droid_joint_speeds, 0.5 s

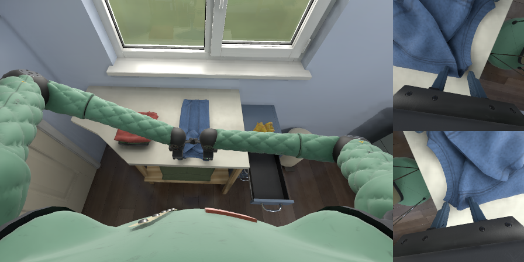R joints 42 37 -88 115 38 -82 -7, 510 -57 802, 9 0 -100, 100 -4 9, 44. L joints 71 34 -122 115 47 -62 7, 514 87 802, 9 0 -100, -100 4 -9, 44. Torso joints 894. Base. Head 0 57. Camera 133 0 1638, 53 0 -85, 0 -100 0

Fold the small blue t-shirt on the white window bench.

[-0.01, 0.00, 0.00, -0.02, -0.01, 0.01, 0.00, 0.69, 0.00, 0.00, 0.00, 0.00, 0.00, 0.00, 0.00, 0.66, 0.000, 0.000, 0.000, 0.000, 0.00, 0.00]
